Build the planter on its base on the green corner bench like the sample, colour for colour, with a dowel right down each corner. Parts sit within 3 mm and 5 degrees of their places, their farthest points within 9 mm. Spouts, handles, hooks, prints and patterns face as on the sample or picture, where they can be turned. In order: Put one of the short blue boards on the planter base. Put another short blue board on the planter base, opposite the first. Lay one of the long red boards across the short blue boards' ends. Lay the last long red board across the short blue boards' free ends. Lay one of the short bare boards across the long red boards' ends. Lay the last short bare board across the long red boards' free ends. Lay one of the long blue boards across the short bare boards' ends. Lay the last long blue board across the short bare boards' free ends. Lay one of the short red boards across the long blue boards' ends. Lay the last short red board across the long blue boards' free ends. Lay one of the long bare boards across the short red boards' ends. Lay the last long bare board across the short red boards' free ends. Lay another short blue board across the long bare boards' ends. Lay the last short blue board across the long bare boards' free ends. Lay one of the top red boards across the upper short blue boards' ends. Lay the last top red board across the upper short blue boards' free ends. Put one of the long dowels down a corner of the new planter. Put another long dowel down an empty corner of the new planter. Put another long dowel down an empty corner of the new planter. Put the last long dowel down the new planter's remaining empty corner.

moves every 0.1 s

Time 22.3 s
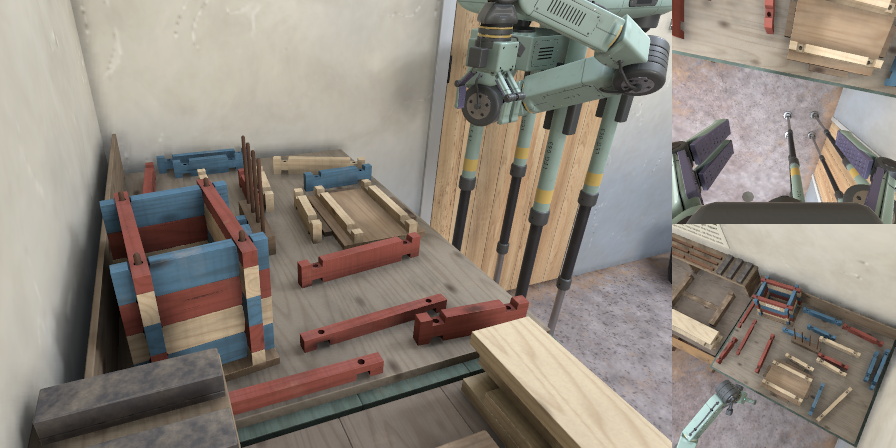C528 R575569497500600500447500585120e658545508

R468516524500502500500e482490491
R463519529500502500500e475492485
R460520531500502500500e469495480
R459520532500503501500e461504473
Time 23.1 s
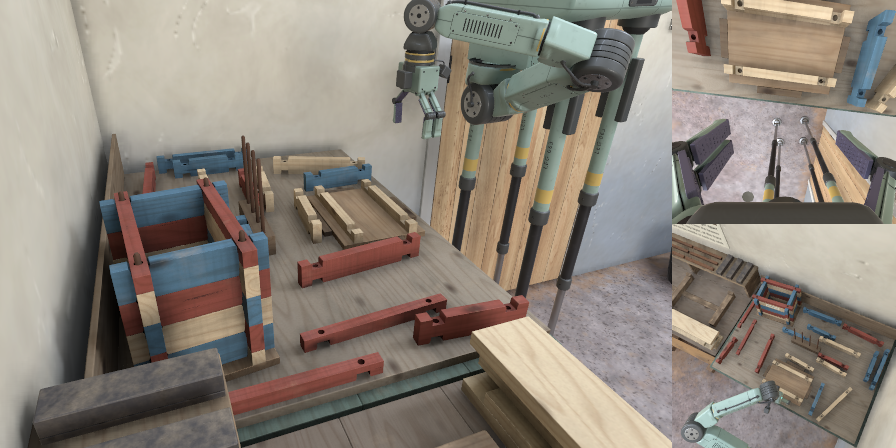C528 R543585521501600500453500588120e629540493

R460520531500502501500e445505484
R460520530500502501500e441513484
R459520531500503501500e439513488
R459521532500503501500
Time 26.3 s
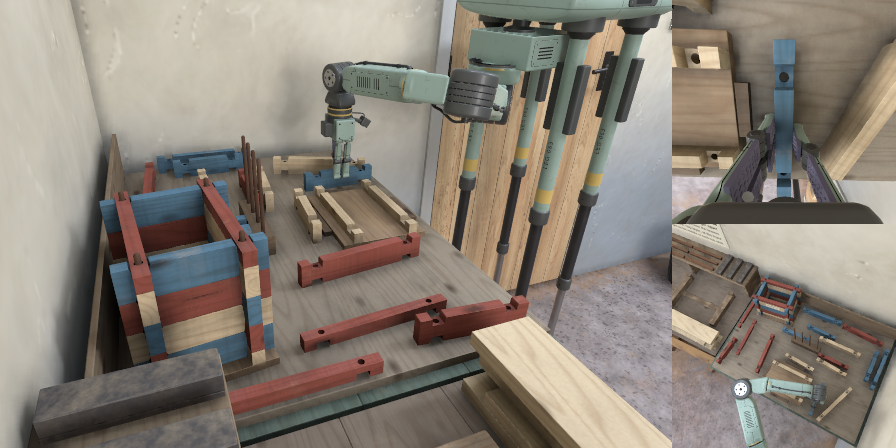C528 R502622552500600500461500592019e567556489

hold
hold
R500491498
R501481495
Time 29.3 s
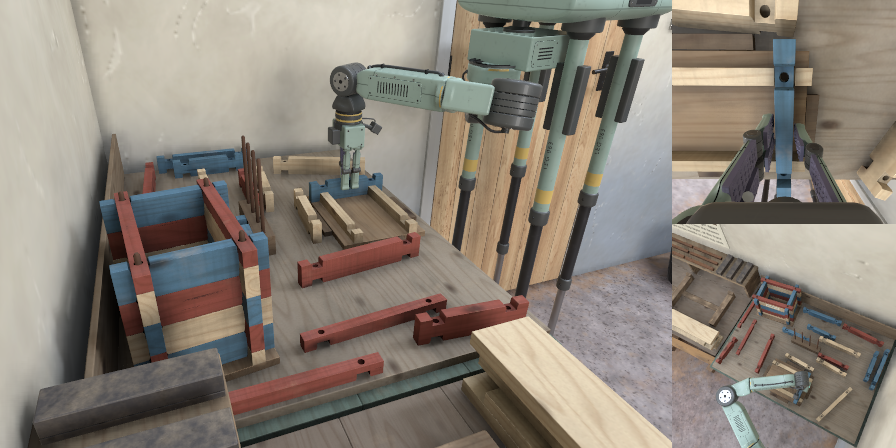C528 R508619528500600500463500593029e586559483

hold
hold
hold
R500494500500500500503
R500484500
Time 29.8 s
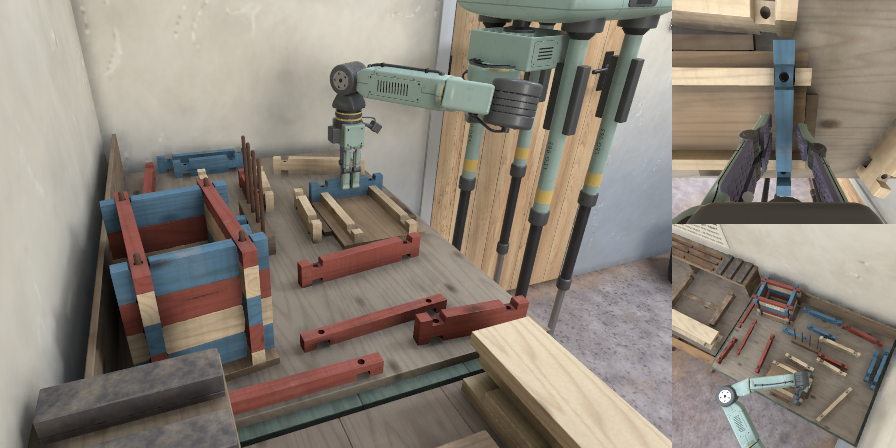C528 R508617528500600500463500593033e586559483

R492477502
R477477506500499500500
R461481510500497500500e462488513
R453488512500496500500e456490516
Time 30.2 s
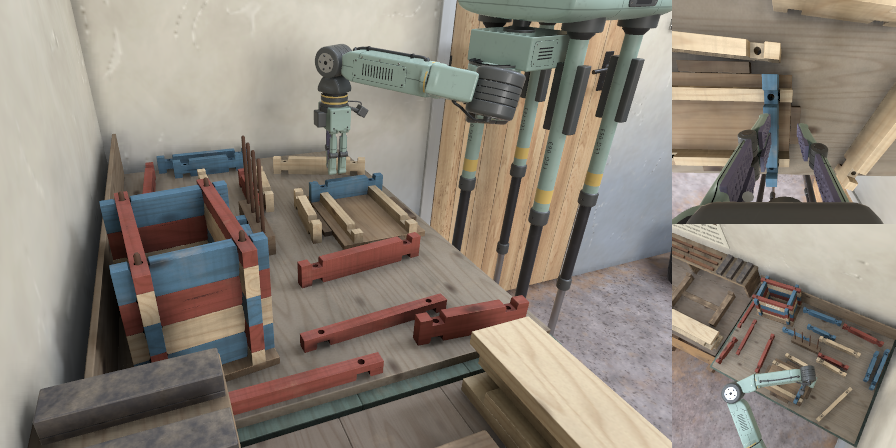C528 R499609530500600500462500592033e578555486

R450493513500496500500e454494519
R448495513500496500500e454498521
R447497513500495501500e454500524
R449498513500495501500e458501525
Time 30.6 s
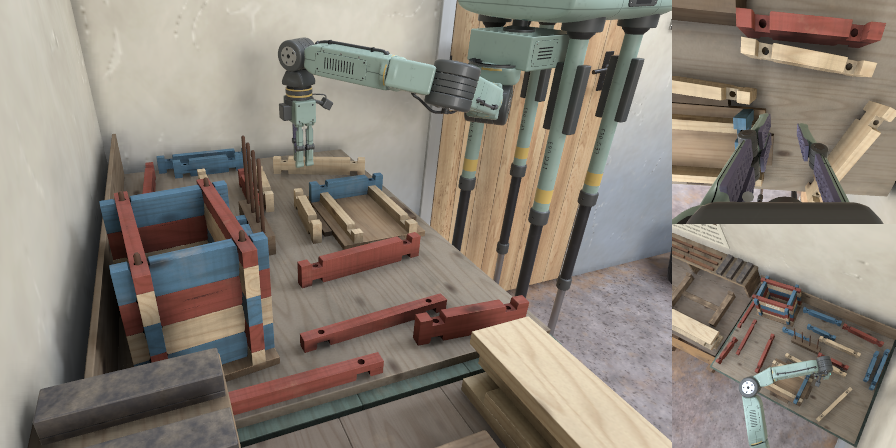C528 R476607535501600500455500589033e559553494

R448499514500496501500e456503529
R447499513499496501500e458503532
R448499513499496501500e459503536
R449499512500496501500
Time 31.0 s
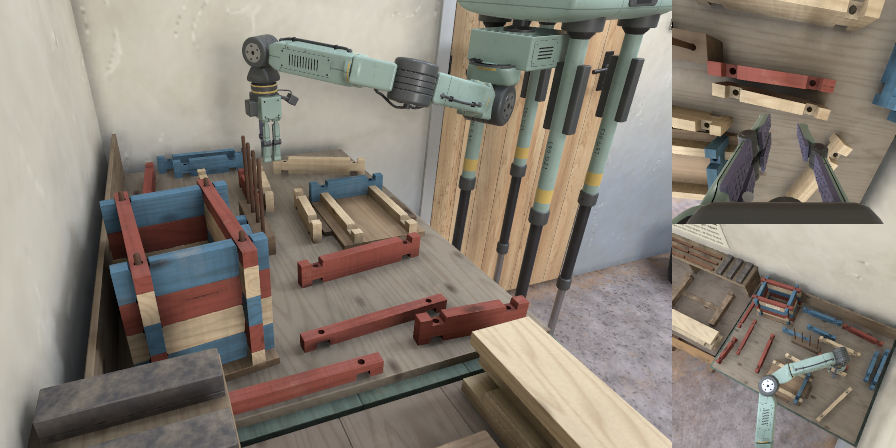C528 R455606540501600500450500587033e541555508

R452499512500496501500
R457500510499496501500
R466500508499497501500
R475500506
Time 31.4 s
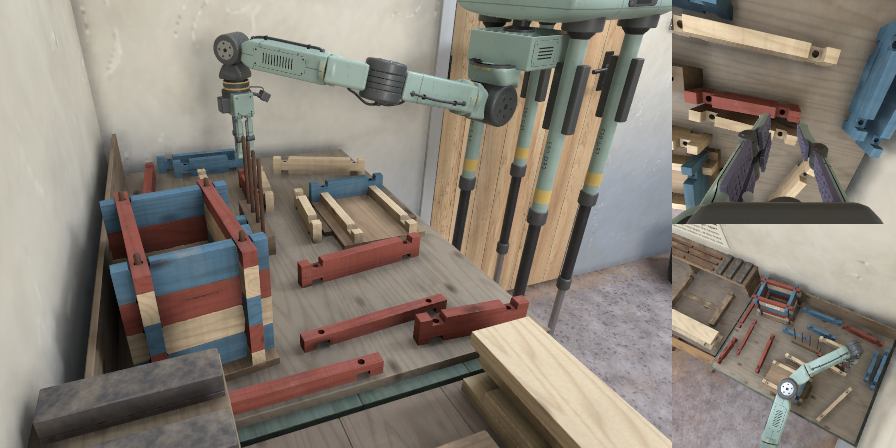C528 R438605544501600501446500584033e526557525

R484501503
hold
hold
hold
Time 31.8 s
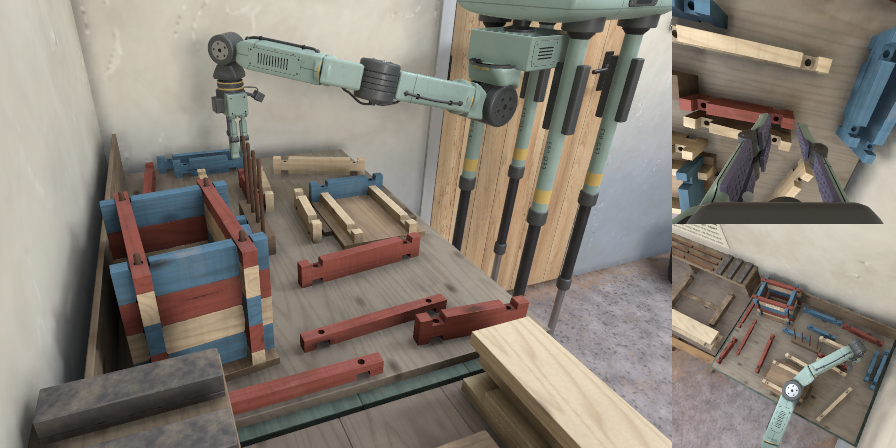C528 R436605545501600500446500584033e523558530

hold
B504501495
B517502482
B533504465
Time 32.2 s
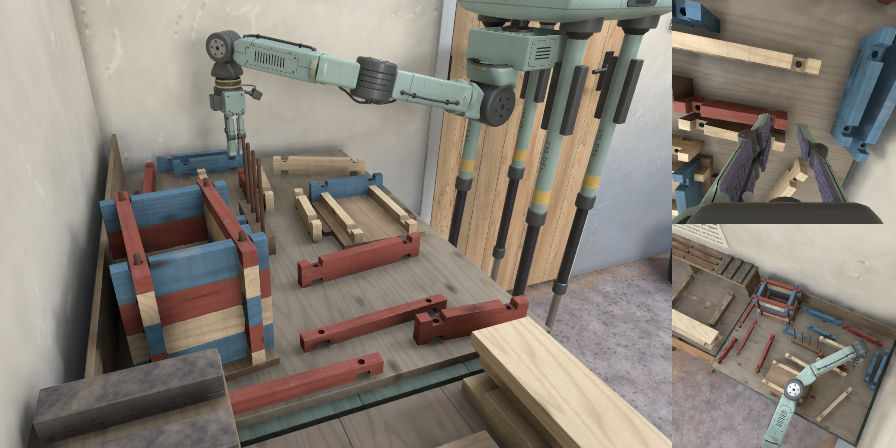C528 R432604549500600500449500586034e521558530

B546505451
B550505446
B545505453
B531504467
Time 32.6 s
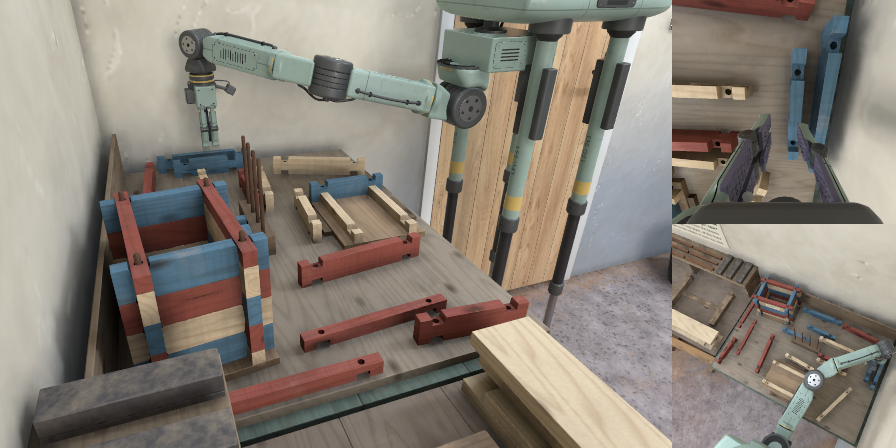C528 R410606569501600500461500592033e497558538

hold
hold
hold
hold
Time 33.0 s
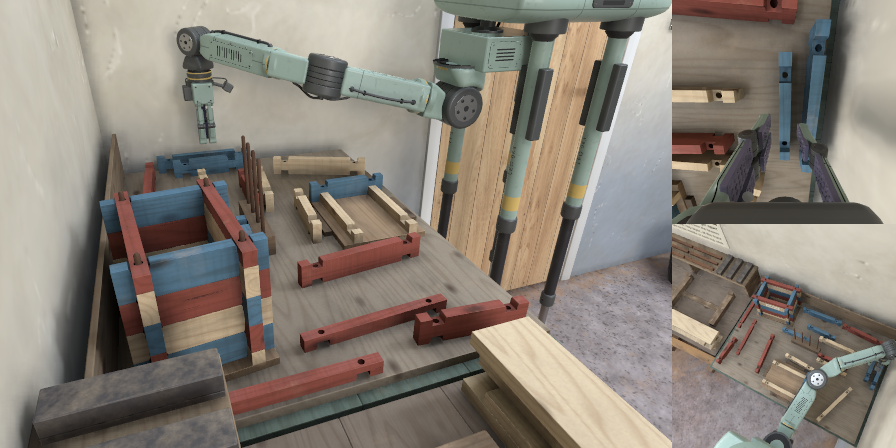C528 R410605571500600500462500593033e493558539

hold
hold
hold
hold
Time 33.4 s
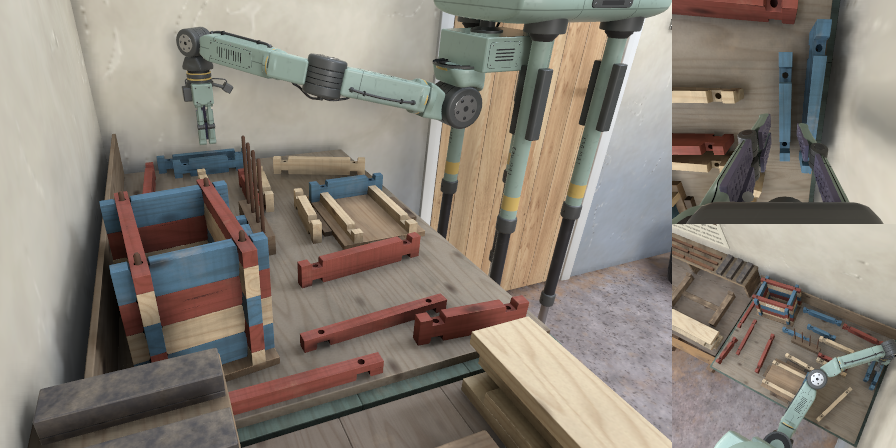C528 R409605570500600500462500593033e493558539

R500501500
R499507501
R498513501
R497516501
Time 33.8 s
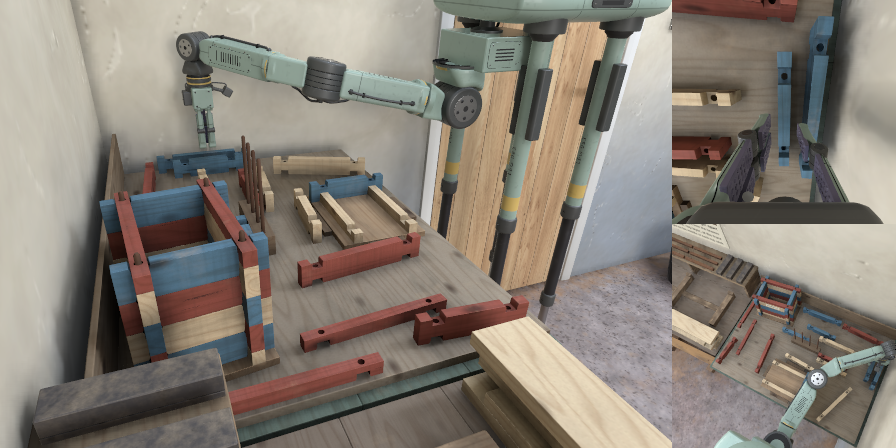C528 R409609571500600500462500593033e493560539

R499514500
R500508500
hold
hold
hold
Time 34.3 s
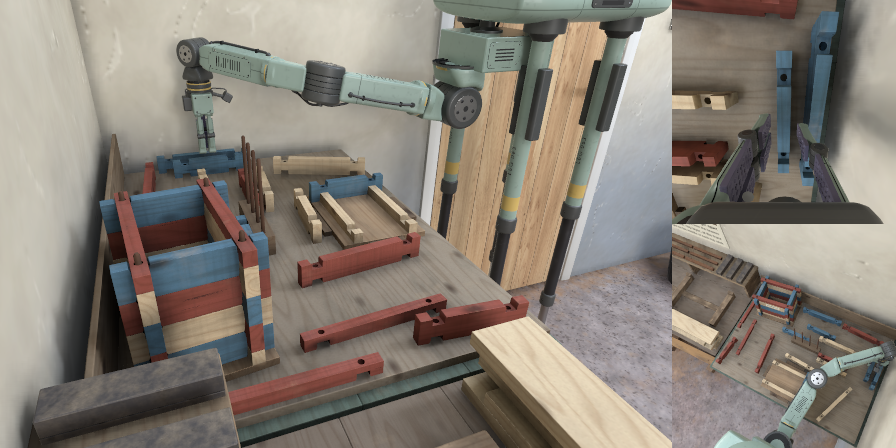C528 R409612571500600500462500593034e492562539

R500507500
R500515500
R500521500
R500521500
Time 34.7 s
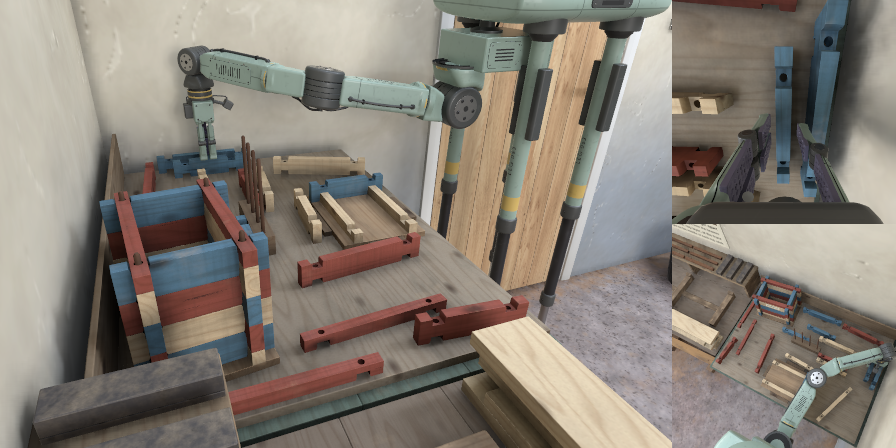C528 R409618571500600500462500593034e492564537

R500516500
R500511500500501501476
R500506500
R500503500500500500500
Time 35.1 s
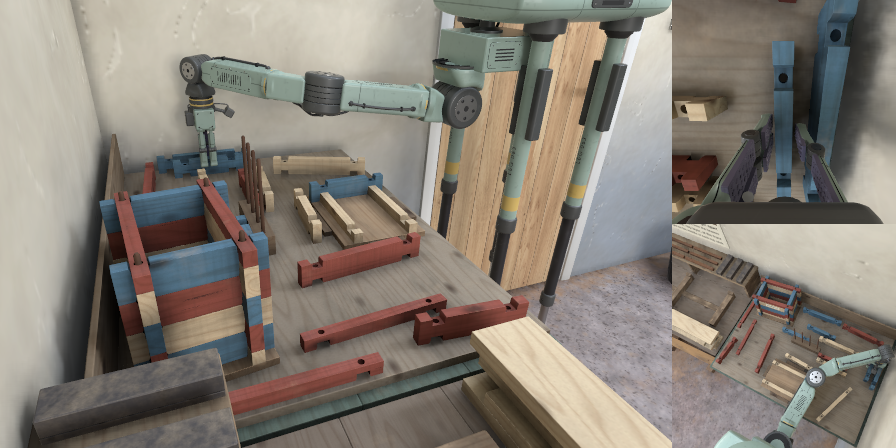C528 R409622571500600500463500593025e492567536

hold
R500500500
hold
hold
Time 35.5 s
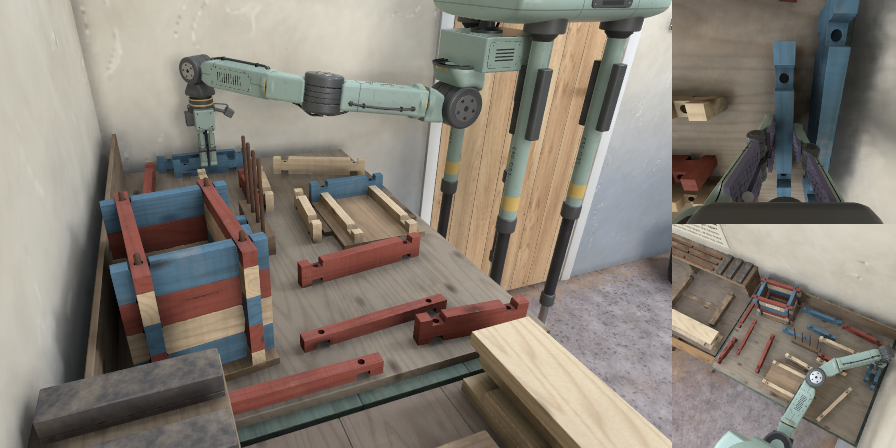C528 R409622571500600500463500593019e492567536

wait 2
R501488499e502490500
R504476497
R512463491
R522461483
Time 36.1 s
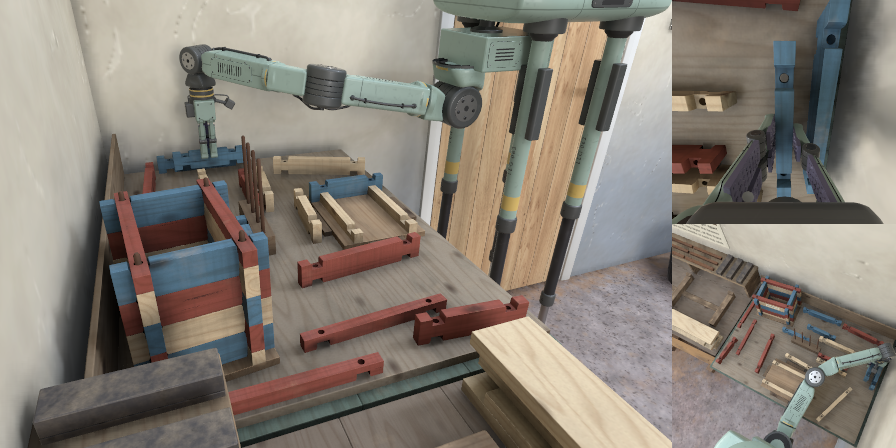C528 R411614569500600500463500593019e494562534

R532467474e524478459
R540475469
R543485466
R544491465
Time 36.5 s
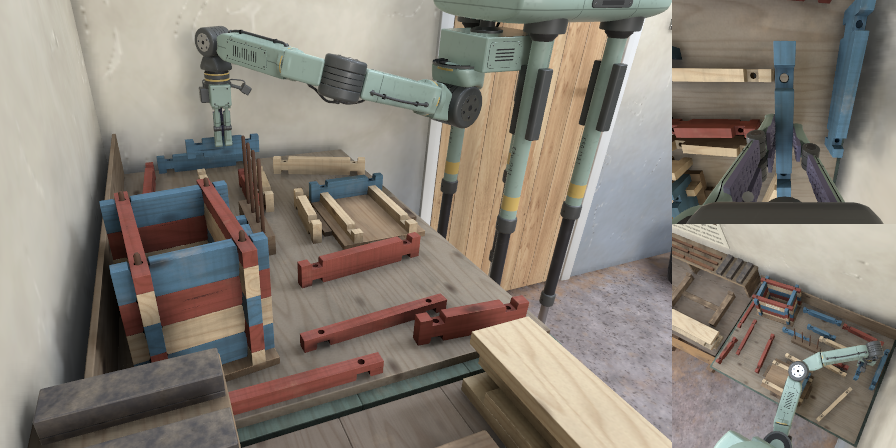C528 R426603558499600500463500593019e505555516

R546495464e539492455
R546497464
R546499464
R544501465
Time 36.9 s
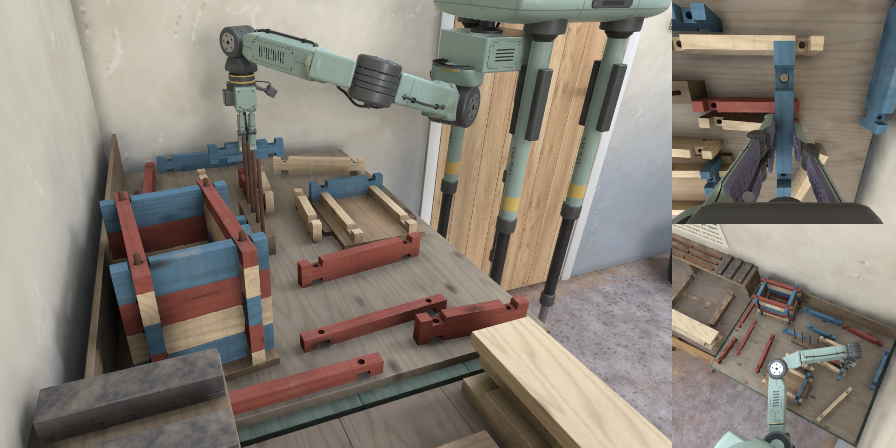C528 R445601543499600500463500593019e522553498

R544501465e545500468
R545501464e548499471
R546500464e551500473
R545501465e550505476
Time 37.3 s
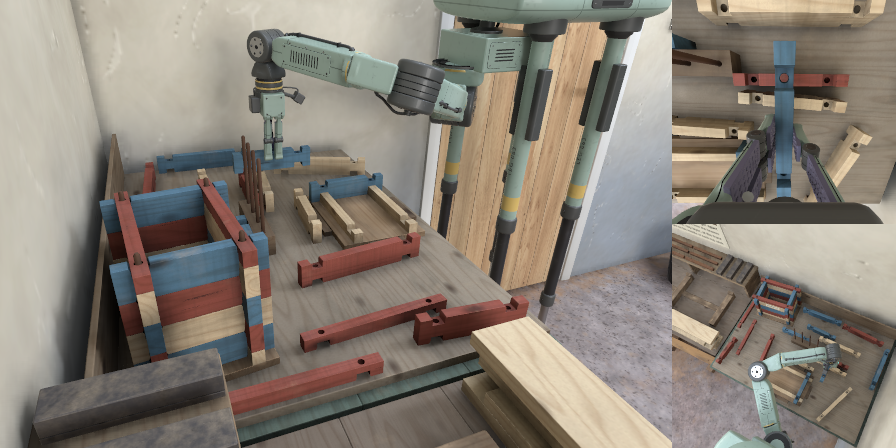C528 R463602529499600500463500593019e542553486

R545501464e551504480
R545501464e552506483
R545500464e554506486
R546500464e554507490
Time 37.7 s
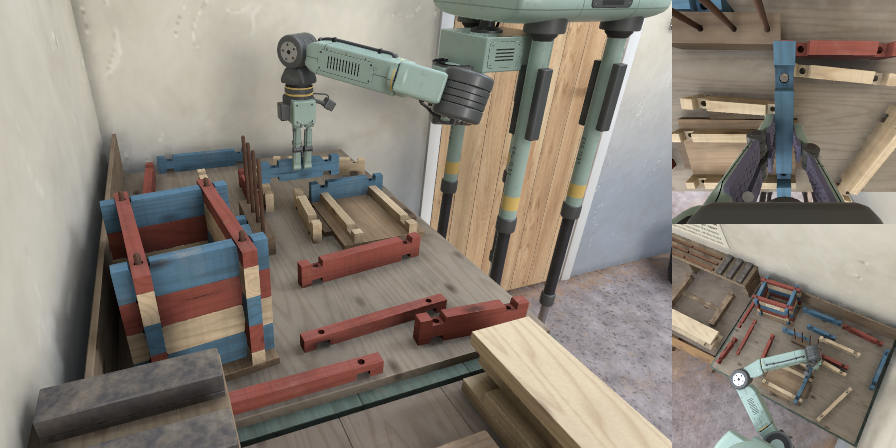C528 R482602515499600500463500593019e564555478

R546501464e555509493
R546501464e555511496
R545501464e554509500
R545502465e556494508
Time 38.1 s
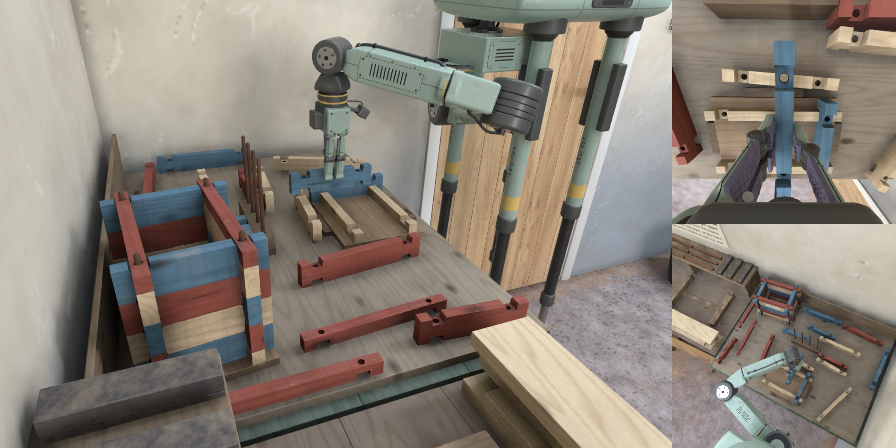C528 R500602501499600500463499593019e586559477

R545503464e556495511
R545504465e551502512
R540507468500501500500e543513510
R534510473e535512510
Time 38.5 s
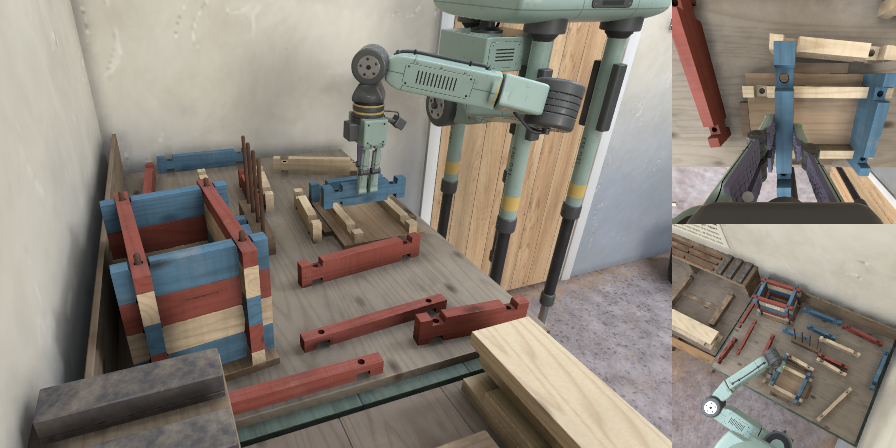C528 R518604487499600501463499593019e607560482

R525512481
R515512488
R506508495
R502503498
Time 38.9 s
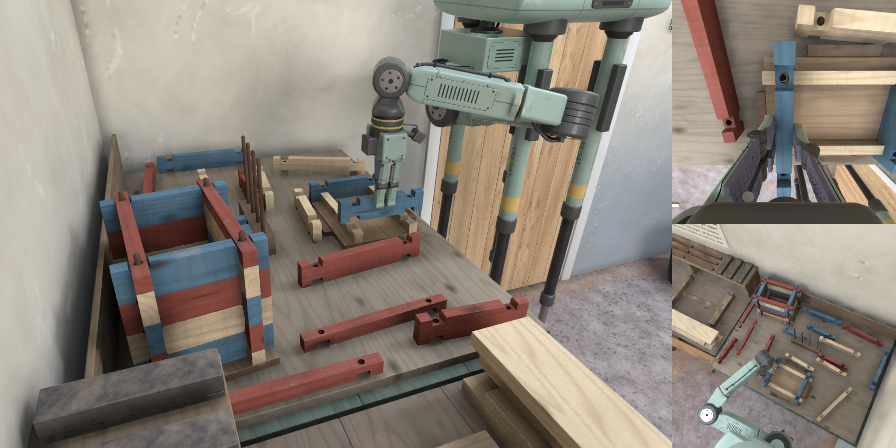C528 R526609481499600501464499593019e615564484

hold
hold
R500505500
R500511500500499500500
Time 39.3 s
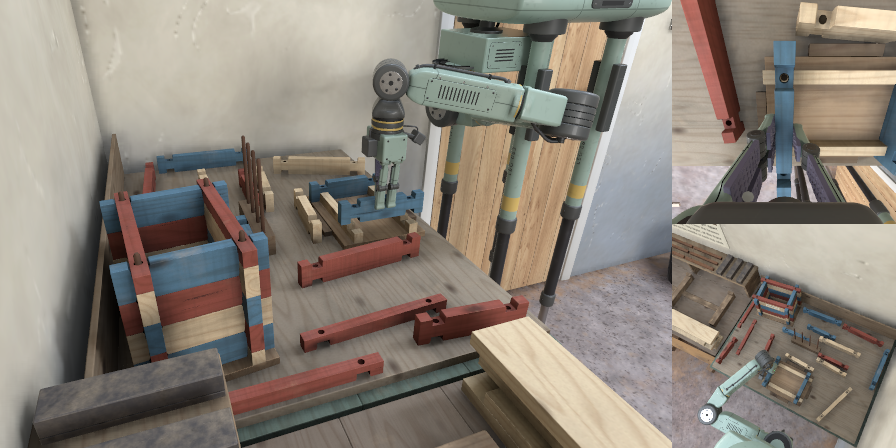C528 R526610481500600500464500593019e615564484

R500515500
R500515500
R500514500
R500512500
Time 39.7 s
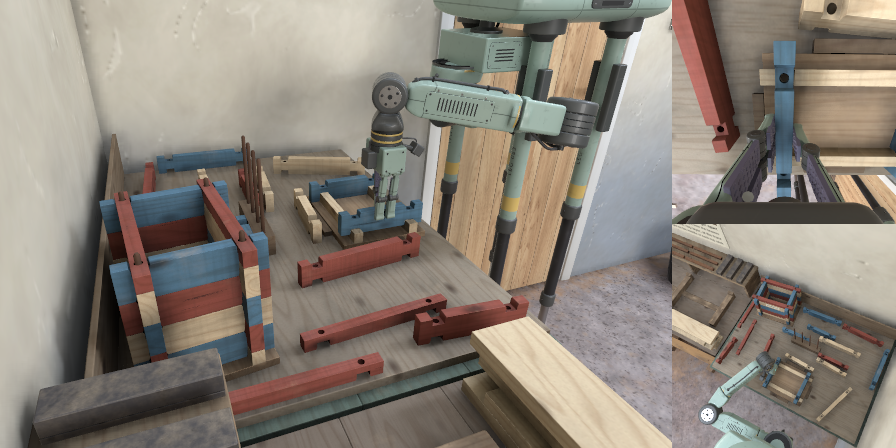C528 R526616481500600500463500593019e616568484

R500509500
R500507500
R500504500
hold
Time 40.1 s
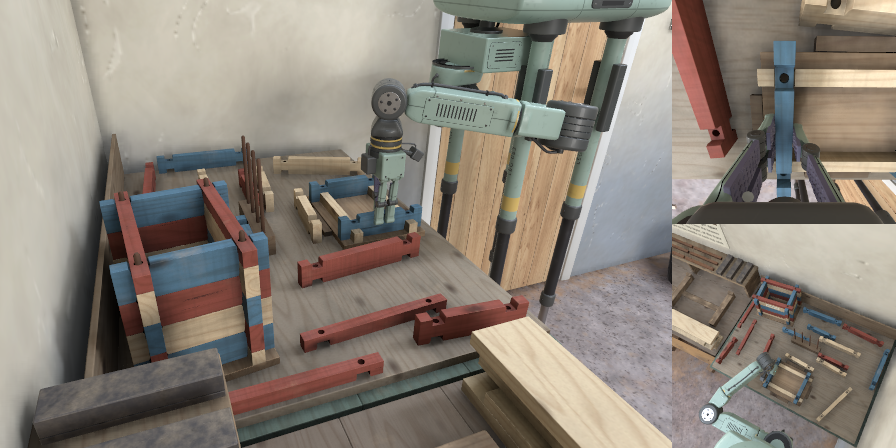C528 R526619481500600500463500593019e616570483

hold
R500501500500500500511
hold
hold
hold
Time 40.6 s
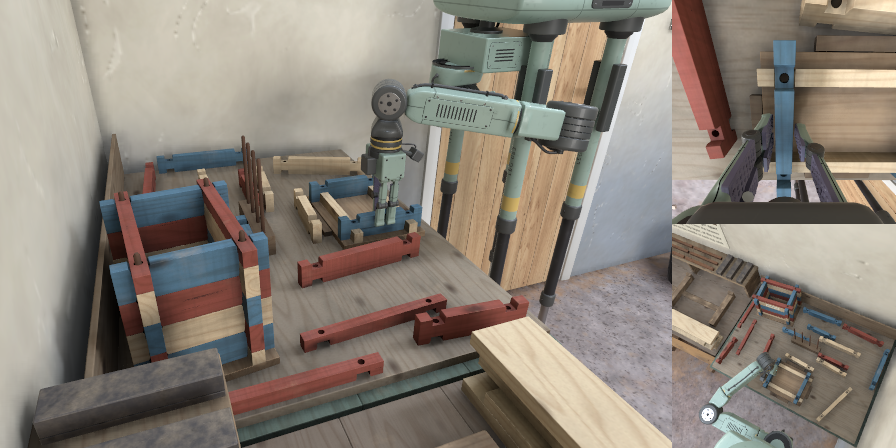C528 R526619481500600500463499593030e616570483

hold
hold
R500495500500500500508e500493501
R500486500
R498477493
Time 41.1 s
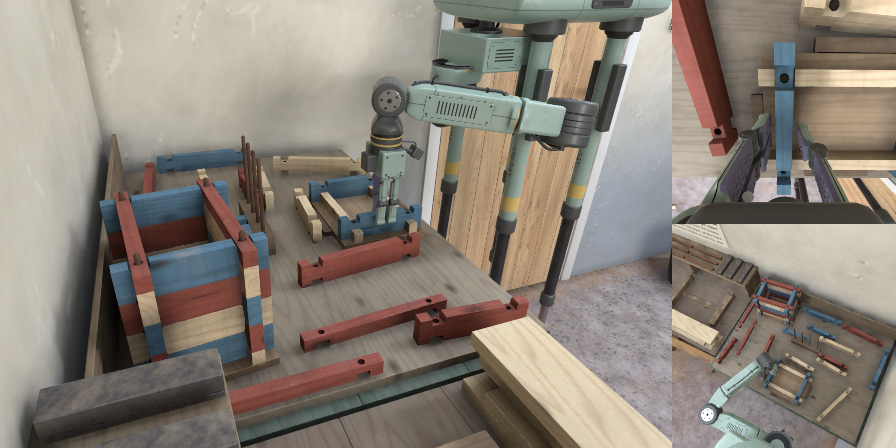C528 R526616481500600500463500593036e616568484

R494473482500499500500
R489477470500497500500
R486485460500496500500
R483493455499496500500e478492493
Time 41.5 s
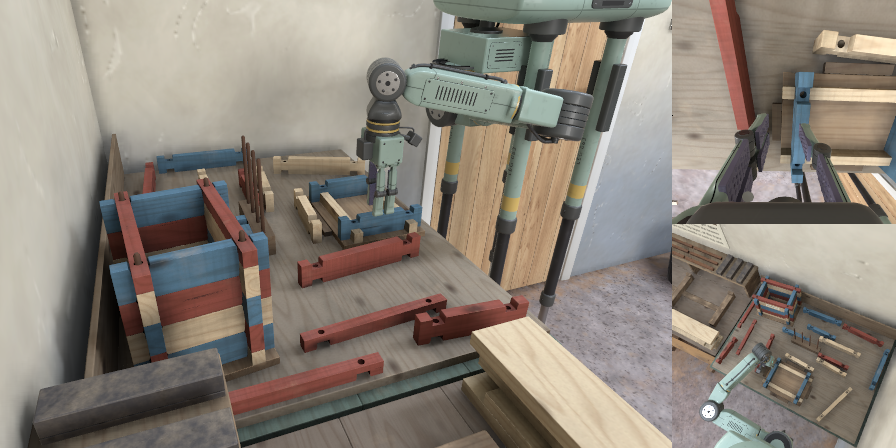C528 R522607470500600501460499592039e610564482

R483498453499496499500
R485502457499496500500
R487507464499496500500
R491511473
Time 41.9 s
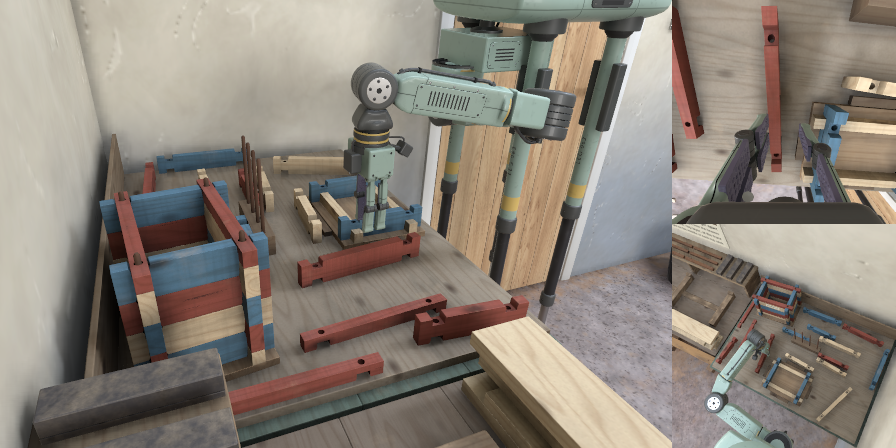C528 R516607453500600501455499589039e601563479

R494513484499499500500
R498511493
R500506498
hold
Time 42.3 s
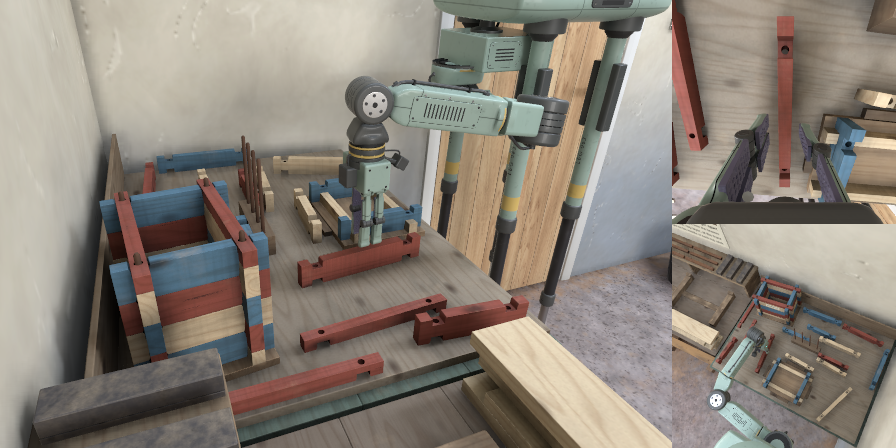C528 R515612448500600500454500589039e598566478

hold
hold
R500507500
R499515501e502504500
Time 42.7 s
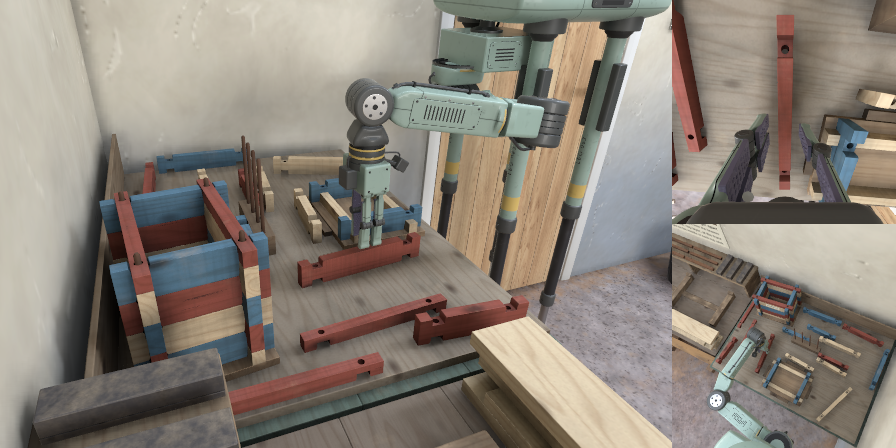C528 R515613448500600500454500589039e599566478

R500521501
R500521501
R500517500
R500511500500500500471
